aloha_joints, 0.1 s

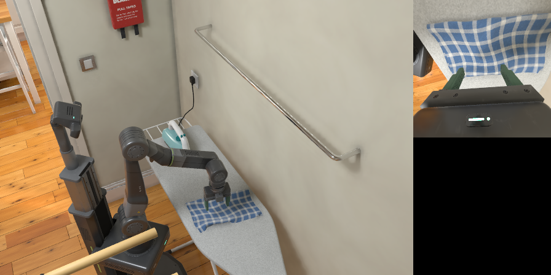R joints -36 16 99 0 65 -86, 402 169 956, 0 0 -100, 84 54 0, 85. Torso joints 368. Camera 732 -902 2372, -24 70 -67, 95 31 -3
[-0.630, 0.276, 1.725, 0.001, 1.142, -1.507, 0.77, 0.368]

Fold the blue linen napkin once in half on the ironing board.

[-0.623, 0.231, 1.847, 0.000, 1.073, -1.514, 0.77, 0.368]
